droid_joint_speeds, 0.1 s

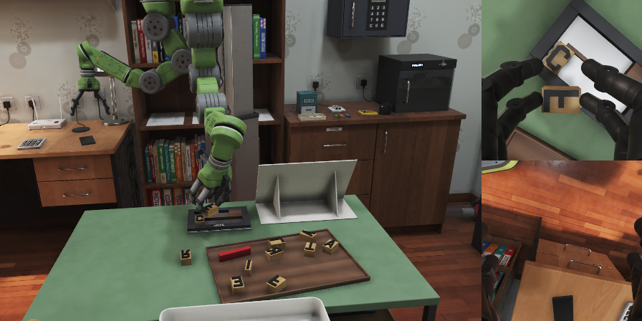R joints 39 -37 85 72 113 165 77, 360 -387 207, 10 8 -99, 99 -13 9, 126, tips 18 -74 147, 18 74 147, -18 74 147, -18 -74 147. L joints 71 -15 67 46 119 165 51, 242 492 95, 9 -40 -91, -98 -21 0, 33, tips 18 25 147, 18 -24 147, -18 -26 147, -18 26 147. Torso joints 748. Base. Camera 708 1471 619, -48 -81 -35, -85 52 -2

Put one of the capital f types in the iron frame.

[0.00, 0.00, 0.00, 0.00, 0.00, 0.00, 0.00, 0.00, 0.000, 0.000, 0.000, 0.000, 0.000, 0.000, 0.000, 0.000, 0.000, 0.000, 0.000, 0.000, 0.29, -0.54, -0.61, 1.54, 0.45, -0.02, 1.40, 0.73, 0.000, 0.000, 0.000, 0.000, 0.000, 0.000, 0.000, 0.000, 0.000, 0.000, 0.000, 0.000, 0.000, 0.000, 0.000, 0.00]
